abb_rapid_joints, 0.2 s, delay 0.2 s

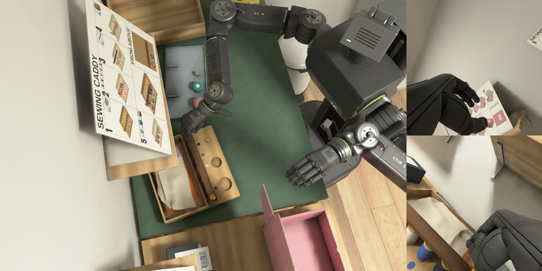R joints 95 43 -100 108 -143 59 -97, 616 -121 119, 32 10 -94, 95 2 32, 0, tips 18 37 67, 15 40 105, 5 37 62, -8 34 56, -18 32 50. L joints 147 66 -101 126 47 -68 72, 492 241 491, 84 4 -54, -54 -3 -84, 26, tips 13 -20 104, 18 -59 105, 4 -59 105, -11 -60 102, -23 -61 92. Torso joints 611. Base. Camera 776 379 1458, -14 -33 -93, -87 49 -4
T_ROB_R: MoveAbsJ [95.3,43.4,-99.9,107.6,-142.9,59.1,-97.1], vmax, fine, tool0;
T_ROB_R: g_MoveTo 0.0;
T_ROB_R: Set_thumb [18.0,37.3,67.4];
T_ROB_R: Set_index [14.9,40.4,104.7];
T_ROB_R: Set_middle [5.4,36.6,62.3];
T_ROB_R: Set_ring [-8.1,33.5,55.7];
T_ROB_R: Set_little [-18.4,32.4,50.4];
T_ROB_L: MoveAbsJ [147.1,66.2,-101.3,126.3,46.9,-67.9,71.7], vmax, fine, tool0;
T_ROB_L: g_MoveTo 26.2;
T_ROB_L: Set_thumb [12.8,-20.2,104.4];
T_ROB_L: Set_index [17.9,-58.7,105.2];
T_ROB_L: Set_middle [3.6,-59.3,105.2];
T_ROB_L: Set_ring [-10.7,-59.7,102.4];
T_ROB_L: Set_little [-23.1,-60.8,92.1];
Set_torso [611.2];
Set_base [0.0,0.0,0.0];

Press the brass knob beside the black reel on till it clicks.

T_ROB_R: MoveAbsJ [94.3,49.1,-100.5,109.8,-144.5,57.3,-97.7], vmax, fine, tool0;
T_ROB_R: Set_thumb [18.6,38.0,68.1];
T_ROB_R: Set_index [14.8,40.5,105.0];
T_ROB_R: Set_middle [5.3,36.5,62.7];
T_ROB_R: Set_ring [-8.1,33.5,55.6];
T_ROB_R: Set_little [-18.6,32.4,50.9];
T_ROB_L: MoveAbsJ [147.0,66.2,-101.3,126.3,46.8,-67.9,71.7], vmax, fine, tool0;
T_ROB_L: g_MoveTo 25.9;
T_ROB_L: Set_thumb [12.9,-20.0,104.4];
T_ROB_L: Set_index [17.8,-58.2,105.4];
T_ROB_L: Set_middle [3.6,-59.3,105.3];
T_ROB_L: Set_ring [-10.7,-59.1,101.7];
T_ROB_L: Set_little [-23.0,-60.6,92.1];
Set_base [-0.1,-0.1,0.0];
